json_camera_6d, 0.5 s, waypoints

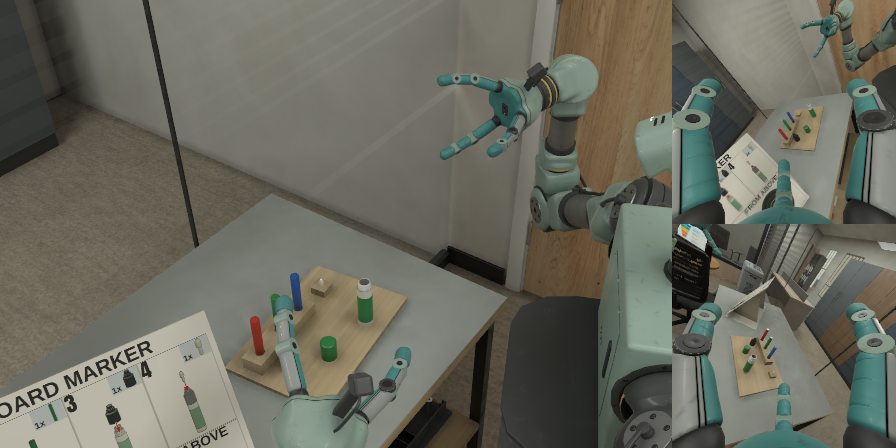R 204 -155 1246, -85 40 -33, -51 -50 70, 142, tips 0 -82 147, 71 41 147, -71 41 147. L -9 146 843, 7 -56 83, 100 -1 -9, 142, tips 0 82 147, 71 -41 147, -71 -41 147. Base. Camera 995, -5 -79 -61
{"right": {"position": [0.204, -0.155, 1.246], "rotation": [-0.115, -0.765, -0.634, -0.511, -0.502, 0.698], "gripper": 0.142, "thumb": [0.000, -0.082, 0.147], "index": [0.071, 0.041, 0.147], "middle": [-0.071, 0.041, 0.147]}, "left": {"position": [-0.009, 0.146, 0.843], "rotation": [-0.055, -0.830, -0.555, 0.996, -0.008, -0.088], "gripper": 0.142, "thumb": [0.000, 0.082, 0.147], "index": [0.071, -0.041, 0.147], "middle": [-0.071, -0.041, 0.147]}, "base": [0.000, 0.000, 0.000]}

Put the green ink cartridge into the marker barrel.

{"right": {"position": [0.199, -0.151, 1.245], "rotation": [-0.154, -0.774, -0.614, -0.508, -0.471, 0.721], "gripper": 0.128, "thumb": [0.000, -0.070, 0.147], "index": [0.061, 0.035, 0.147], "middle": [-0.061, 0.035, 0.147]}, "left": {"position": [-0.006, 0.148, 0.844], "rotation": [-0.145, -0.835, -0.531, 0.981, -0.052, -0.186], "gripper": 0.127, "thumb": [0.000, 0.070, 0.147], "index": [0.060, -0.035, 0.147], "middle": [-0.060, -0.035, 0.147]}, "base": [0.000, 0.000, 0.000]}
